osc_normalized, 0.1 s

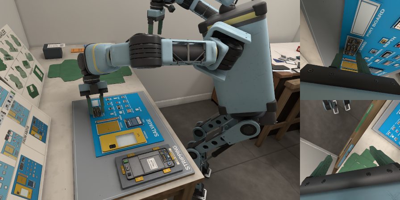R 425 77 271, 0 0 -100, 0 100 0, 110. L 493 509 32, -32 30 -90, -68 -73 0, 37. Base. Camera 50 990 518, 32 -77 -56, -91 -42 5

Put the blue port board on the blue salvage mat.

[0.000, 0.000, 0.000, 0.000, 0.000, 0.000, -1.00, -0.010, 0.007, 0.034, -0.002, 0.001, -0.014, 0.32, 0.000, 0.000, 0.000]
